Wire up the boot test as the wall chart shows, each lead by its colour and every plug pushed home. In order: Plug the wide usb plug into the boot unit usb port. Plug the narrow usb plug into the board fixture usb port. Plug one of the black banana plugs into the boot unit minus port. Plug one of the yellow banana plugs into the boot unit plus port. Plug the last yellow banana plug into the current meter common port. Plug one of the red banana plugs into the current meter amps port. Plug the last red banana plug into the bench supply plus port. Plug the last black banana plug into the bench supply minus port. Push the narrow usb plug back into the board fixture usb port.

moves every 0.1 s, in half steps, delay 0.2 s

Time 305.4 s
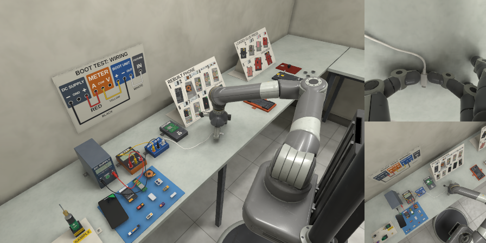C540 R535724492503599512526488596017t500477658i530600674m500517661r470598675e626638457

R500498500i500515489r500514489
R500492500
R500486502t500501501i500505496
R501488504t500502500
R502496509r500501499
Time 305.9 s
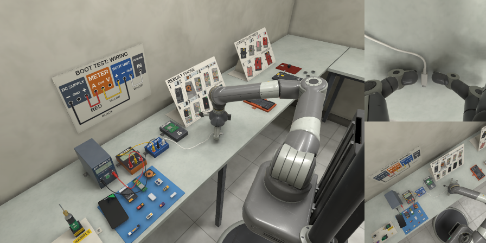C540 R535723492503599512526488596024t500475658i530624658m500522660r470623658e626637457

R502500511t500501500
R502500511i500502498
R501498506
R502494502
R500484498502500500500
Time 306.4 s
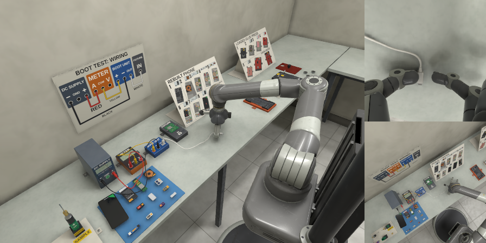C540 R535722495503599511526488596022t500476658i530623659m500522660r470624657e626637457

R499476494504500499500
R497470493506500499500e501480494
R497468493506500499500e501482494
R499474494
R499482496502500498500
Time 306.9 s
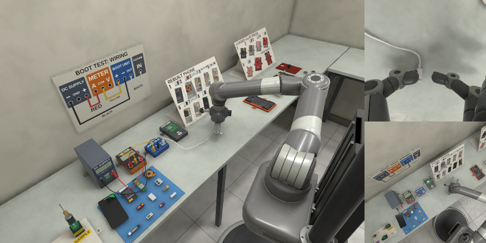C540 R535716494504599515526484595022t500476658i530623659m500522660r470625657e626632455

R498490498
hold
hold
hold
R502518498494500501500
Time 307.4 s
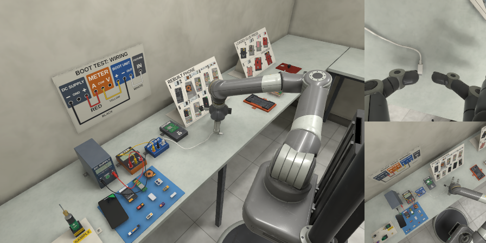C540 R535712493504598517525483595022t500476658i530623659m500522660r470625657e626629455

R502536498487498504500
R502544500487498504500e502540509
R500540498491500502500e500538508
R500530498e501524504
R500522500e502516502
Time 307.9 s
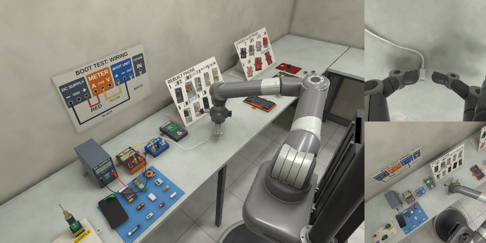C540 R535721492502600508525491596022t500476658i530623659m500522660r470625657e626637457

R500516500e500510502
R500512500e500510502
R500508500
hold
Rt500503502i500502498m500495500
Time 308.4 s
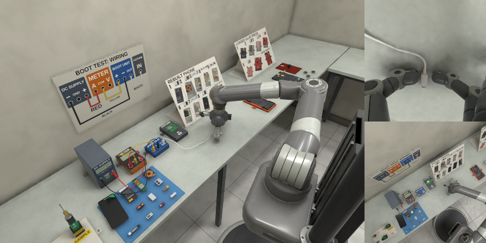C540 R535724492502600508525492596021t500477657i530623659m500522660r470625657e626639457

hold
Rm500495500
Rt500503501m500495500
Rm500495500
R502506502t500502501m500495500
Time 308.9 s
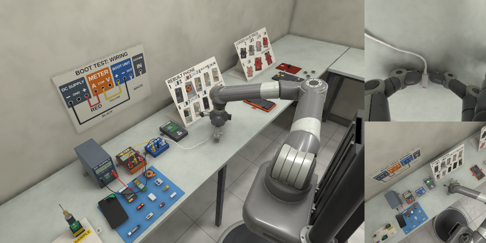C540 R535724492502600508525492597013t500480657i530622659m500516660r470625657e626640457

Rt500503501m500495500
Rt500501500i500502498m500495497r500499501
Rt500507496i500499501m500485490r500495504
Rt500513492i500496504m500476482r500493506
R502502502t500515491i500492506m500475482r500492506
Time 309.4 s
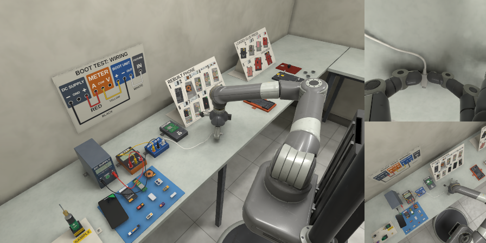C540 R535725492502600508525492596007t500482656i530621660m500512660r470624658e626640457

R502494502t500515492i500491507m500476485r500492506
R502490502t500513494i500492506m500480489r500492506
R500486500t500514492i500492505r500492505
R500478498t500515491i500496503r500492505
R500470500t500515490i500497502m500481488r500492505
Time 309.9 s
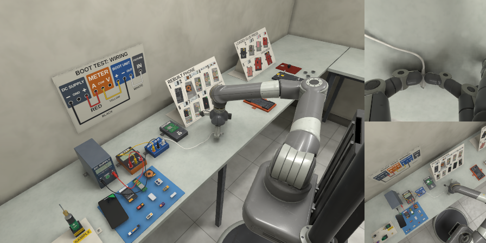C540 R535723492502600508525492596002t500482657i530610669m500508658r470612667e626638457

R500468500t500516489i500496502m500480487r500493504e499480496
R500468500i500499501r500493504e501486496
R500474500i500498501m500479486r500493504
R500488500t500517488i500497501r500494503
Ri500500499r500494503
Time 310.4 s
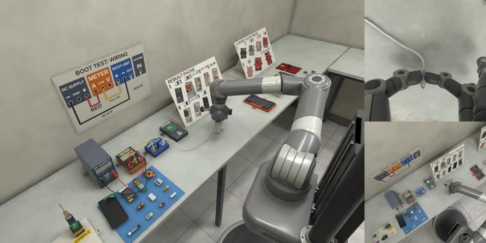C540 R535714492502600508525491596002t500483658i530608670m500508658r470601673e627633455

hold
hold
hold
R500516500502500498500
R500532500
R498534500502500498500i500506496m500479487
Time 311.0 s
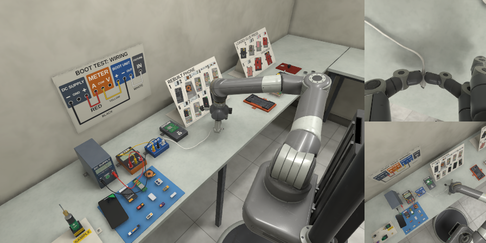C540 R535715492502600509525491596002t500483658i530601674m500508658r470595676e626633456

R500530500504500499500
R500524498e504522503
R500518498502500500500t500513491i500505497m500484491
R500510500t500505497i500502499m500494497
Rt500499500i500499500m500501500
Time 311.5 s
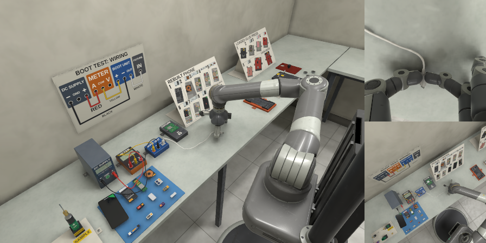C540 R535723492503599511525489596002t500483658i530602674m500509658r470595676e626638457

Rt500498500i500499501m500502500
Rt500496500m500504500
Rt500495500m500505500
Rt500492500i500511493m500510501r500511494
Rt500495500i500516489r500518490
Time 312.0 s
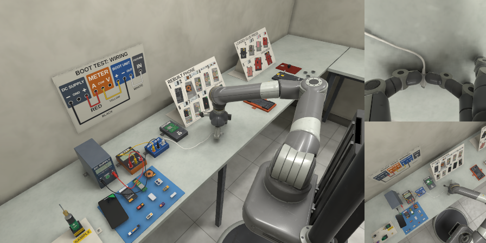C540 R535724492504599512525488596007t500481658i530602674m500511658r470595676e626638457

Rt500498500i500513491m500507501r500522487
Rr500520486
R500498500i500506495m500502501
R500492500i500506495r500507494
R500486500
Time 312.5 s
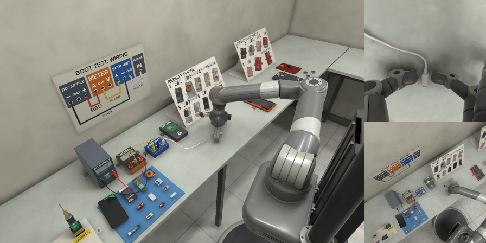C540 R535724492503599511525488596021t500476657i530616664m500521659r470619661e626638457

R501490504i500505496r500502499
R502498511i500504496
R504502513
R504502511i500504497
R503498507i500503497
